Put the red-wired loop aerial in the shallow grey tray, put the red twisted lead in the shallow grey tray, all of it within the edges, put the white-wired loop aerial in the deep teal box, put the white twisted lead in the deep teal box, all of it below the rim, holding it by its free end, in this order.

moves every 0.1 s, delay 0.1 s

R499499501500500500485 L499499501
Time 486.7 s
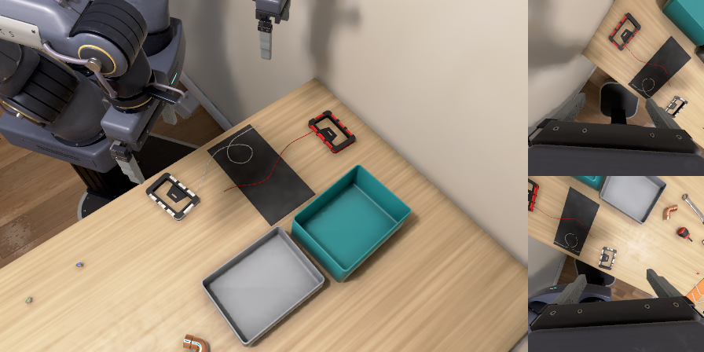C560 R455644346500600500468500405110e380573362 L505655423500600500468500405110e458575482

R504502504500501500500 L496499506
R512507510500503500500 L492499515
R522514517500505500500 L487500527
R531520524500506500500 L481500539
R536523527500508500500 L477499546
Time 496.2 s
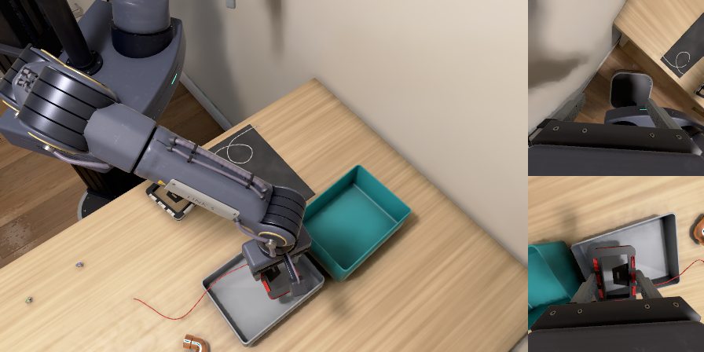C560 R506701315500600500410500456069e439605334 L486655461500600500468500405110e431574512

hold
hold
hold
R500499501
hold
hold
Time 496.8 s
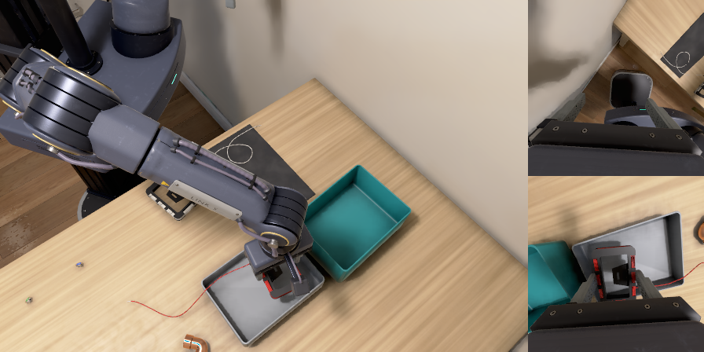C560 R506701315500600500410500456069e439605334 L486655461500600500468500405110e431574512

hold
R499508500
R499517500
R500523500
R500523500
R499519500
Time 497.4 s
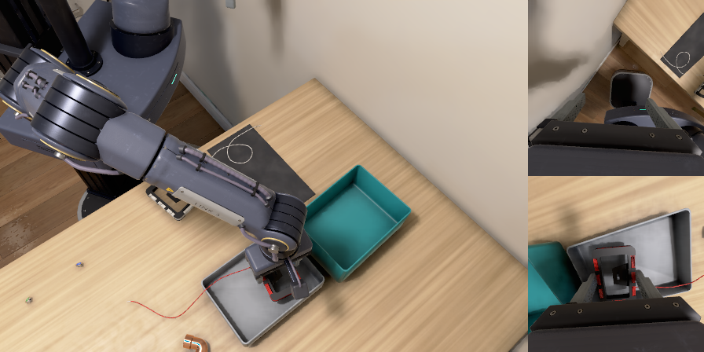C560 R506709315500600500410500456069e442610333 L486655461500600500468500405110e431574512

R500513500500500500510
R500507500
hold
hold
hold
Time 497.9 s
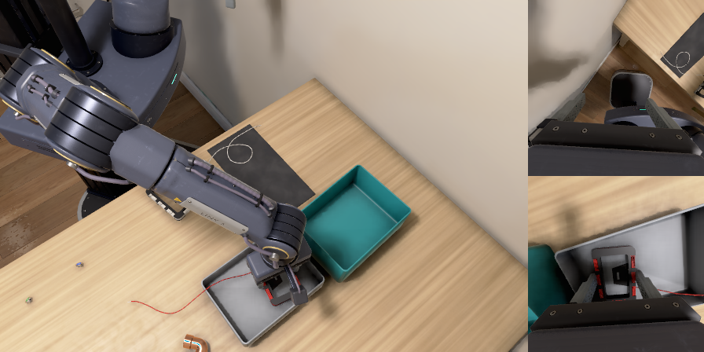C560 R506714315500600500410500457079e444612333 L486655461500600500468500405110e431574512

hold
R499499501
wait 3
R500489500
R499478500500500500460
R498466501500505499460
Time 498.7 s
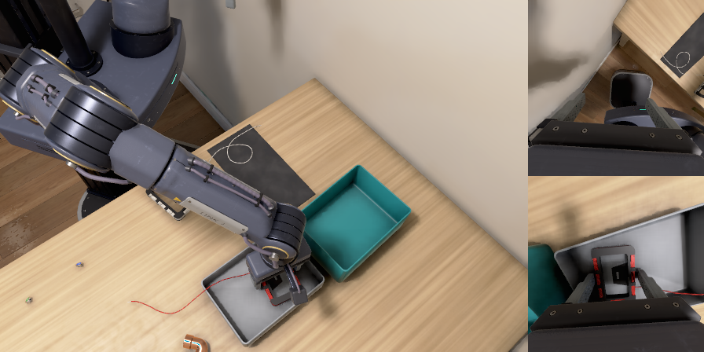C560 R506711315500600500410500456079e442609333 L486655461500600500468500405110e431574512

R493461500500510500460
R477471496500514500500
R461488493500516500460e471478498
R451498491500517500473
R449501491500517500500
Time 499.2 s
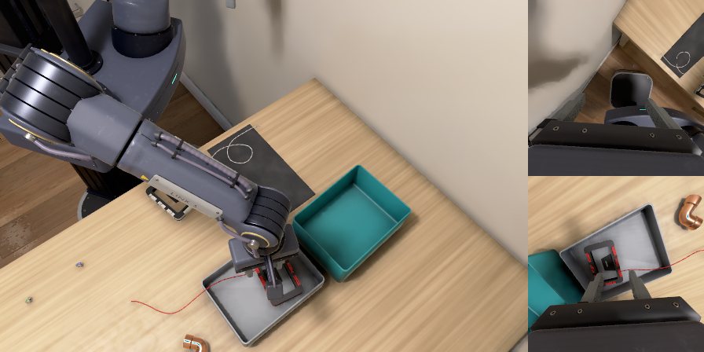C560 R495698313500600500403500478032e430597335 L486655461500600500468500405110e431574512

R446501490501518500500
R446501490501517500500
R447502491500517501500
R447502491500517501500
R447502490500517500500
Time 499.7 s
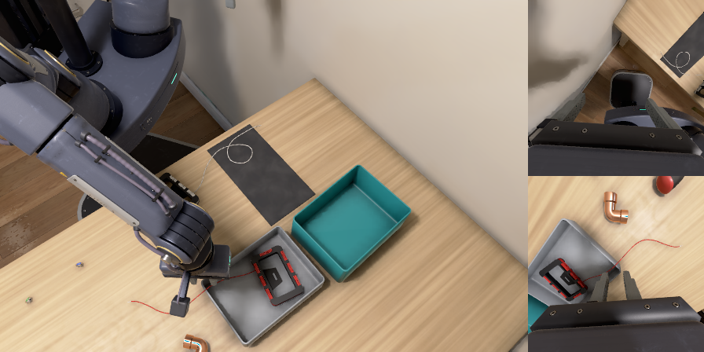C560 R466700307500600500401500511027e414588336 L486655461500600500468500405110e432574512

R448503491500517500500
R450504491500516500500
R456504492500514500500
R465503494500511501500
R478501497500511501500
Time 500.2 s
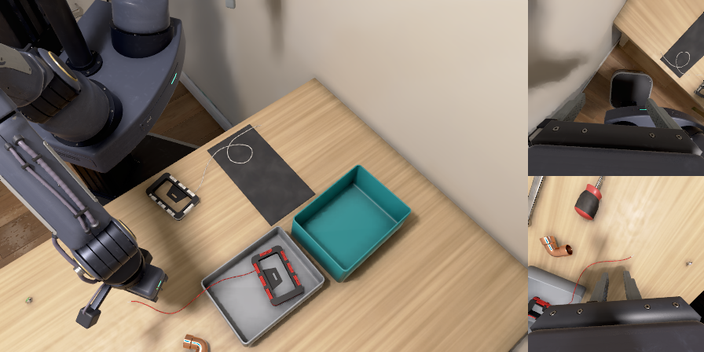C560 R442702303500600500407500537027e404584338 L486655461500600500468500405110e432574512

R489500498500526500500
R496499500500544500500e502499502
R499499501500554500500
R499499501500555500500
R500499501500555500500
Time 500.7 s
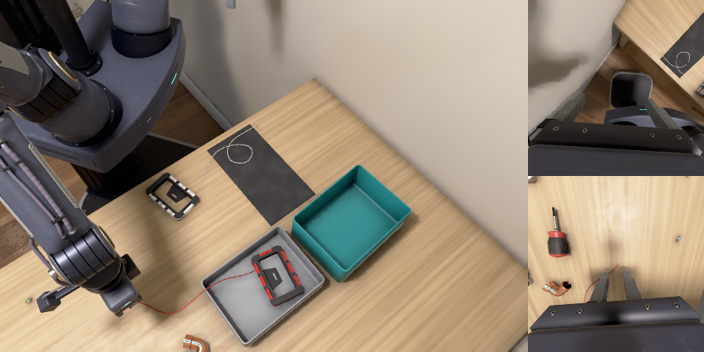C560 R436702301500600500445500584027e404583340 L486655461500600500468500405110e432574512

R500500501500552500500
R500500501499531500500
R499499501499511500500
hold
hold
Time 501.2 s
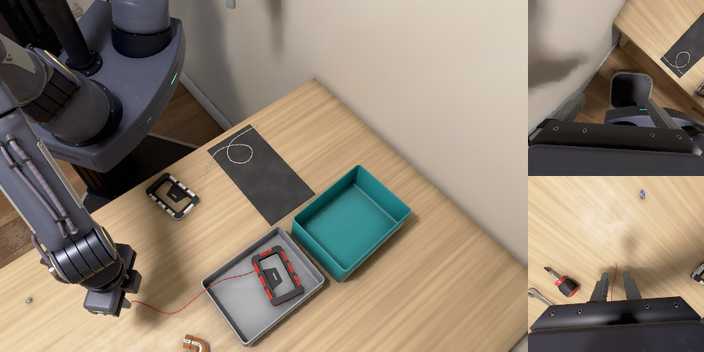C560 R436702302500600500513500599027e407582342 L486655461500600500468500405110e432574512

R498509500500498500500
R497518500500497500500
R497523500
R497523500500498500500
R498521501
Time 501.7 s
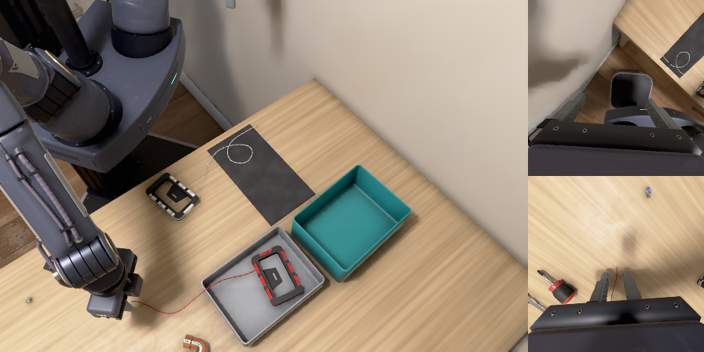C560 R435710301500600500510500600027e412587337 L486655461500600500468500405110e432574512

R498515501
R499508501
hold
hold
R500500500500500500474
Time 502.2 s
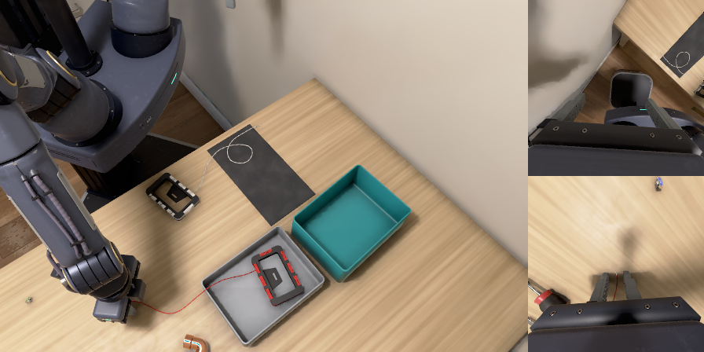C560 R435716301500600500509500600027e414589334 L486655461500600500468500405110e432574512

hold
hold
hold
hold
hold
R499498501500498500500
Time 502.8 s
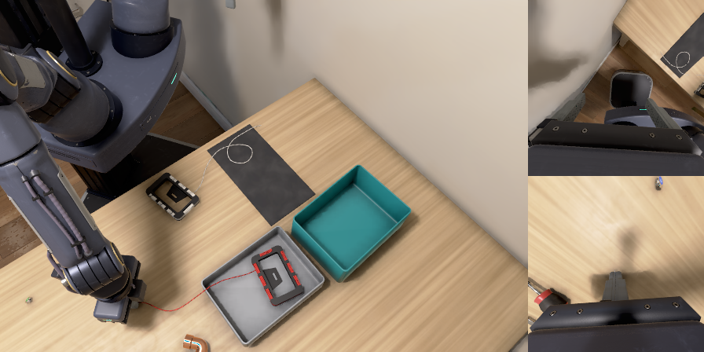C560 R435716301500600500509500600000e414590334 L486655461500600500468500405110e432574512

R499496501500496500500
R499493500500492500500
R499490500500488500500
R500488499500485500500
R501488498500484500500
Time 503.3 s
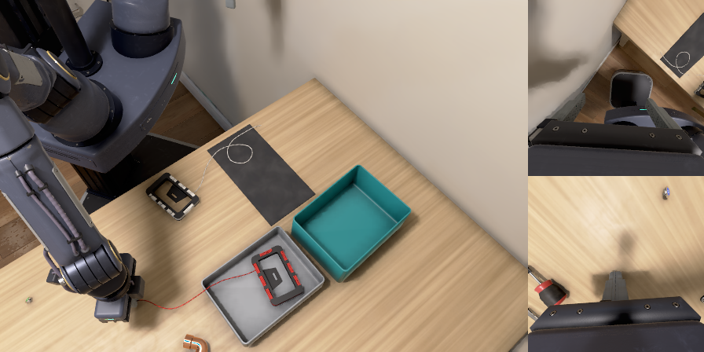C560 R435713301500600500494500600000e412588335 L486655461500600500468500405110e432574512

R502488497500485500500
R503488496500485500500
R503490496500488500500e491498500
R502493498500491500500e493499499
R500496499500495499500
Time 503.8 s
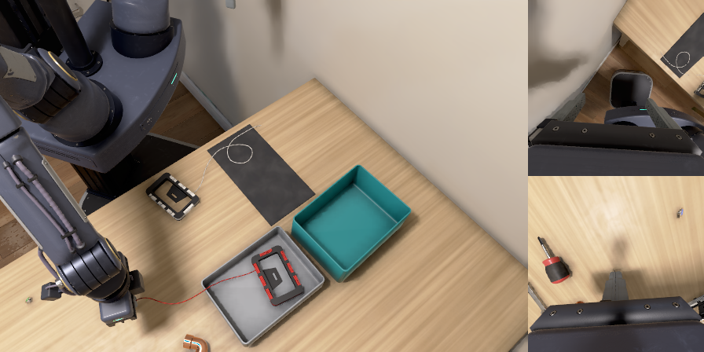C560 R436707299499600500467500594000e407586336 L486655461500600500468500405110e432574512

R500498500500498499500
hold
hold
R500496500500497500500
R501493499500492500500
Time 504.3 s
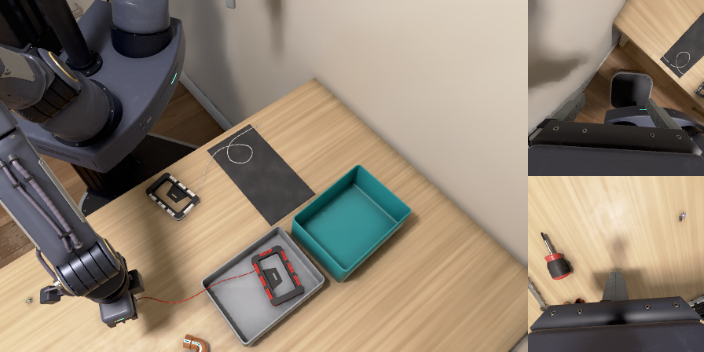C560 R437706299500600500464500593000e407586336 L486655461500600500468500405110e432574512

R503490497500488500500
R505488496500485500500
R506487496500482500500
R506488496500482500500
R508488495500482500500
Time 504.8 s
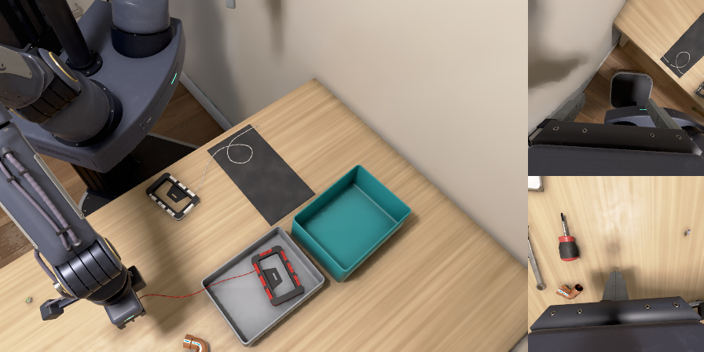C560 R439701296500600500441500581000e405585337 L486655461500600500468500405110e432574512

R509487495500482500500
R509488495500482500500
R509488494500482500500
R511489495500482500500
R511489495500482500500
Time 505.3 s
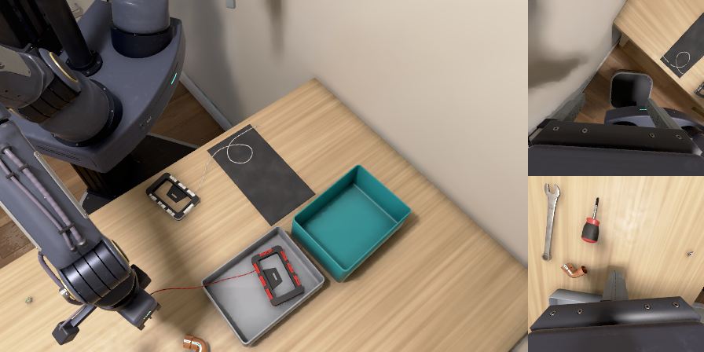C560 R445694293500600500415500553000e405585337 L486655461500600500468500405110e432574512

R512489495500482499500
R513490495500482499500
R514490496500482500500
R514490495500482500500
R515490495500482500500
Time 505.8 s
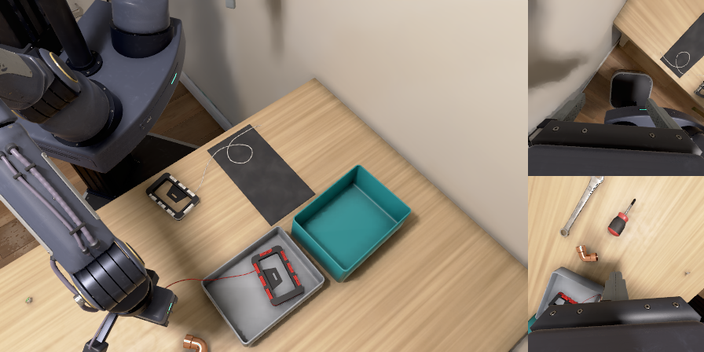C560 R453689290500600501402500521000e406587335 L486655461500600500468500405110e432574512

R515492496500482500500
R516492497500482500500
R517492497500482500500
R519492497500482500500
R519493498500482500500
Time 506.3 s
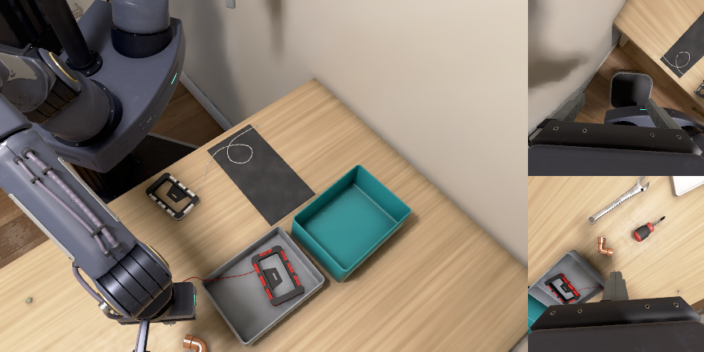C560 R462685287500600501401500487000e410590332 L486655461500600500468500405110e432574512

R519494499501482500500
R520495499501482500500
R520496500500482500500
R521496501500482500500e509510493
R523496502500481500500
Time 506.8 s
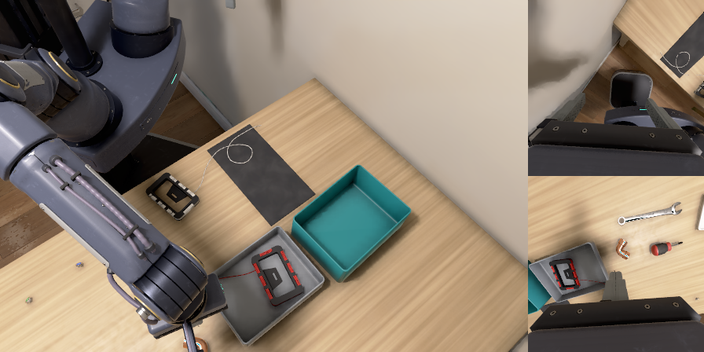C560 R474683287499600502411500454000e416595329 L486655461500600500468500405110e432574512

R523498503500482500500
R524499505500482500500
R524500506500482500500
R526502508500482500500
R525505509500482500500
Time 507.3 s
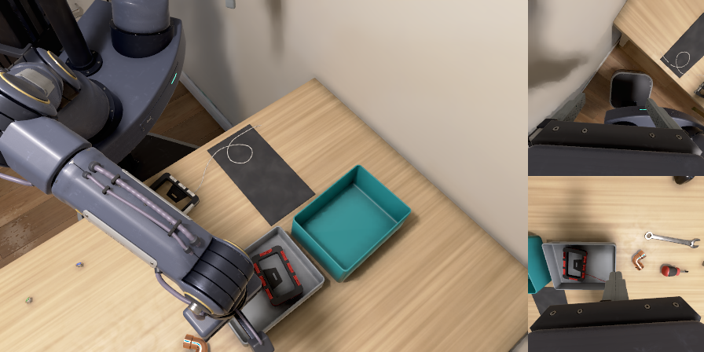C560 R486683289498600502430500428000e422600327 L486655461500600500468500405110e432573512

R525507511500482500500
R525509513501482500500
R525512516500482501500
R523515517500482501500
R522519520500481501500
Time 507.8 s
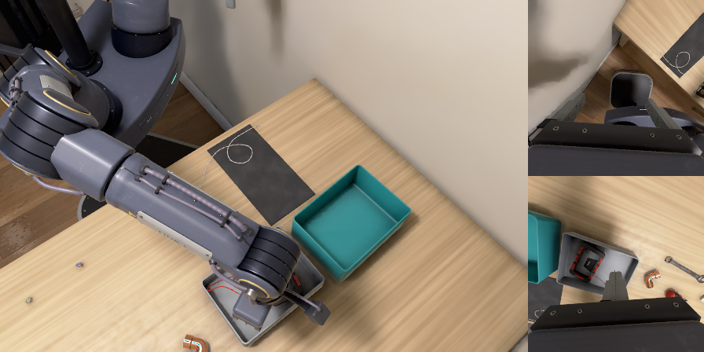C560 R500688296496600502458500409000e433607327 L486655461500600500468500405110e431573512

R520524520500482501500
R517528521500483501500
R513529520500485501500
R508526516500488500500
R505524512500490500500
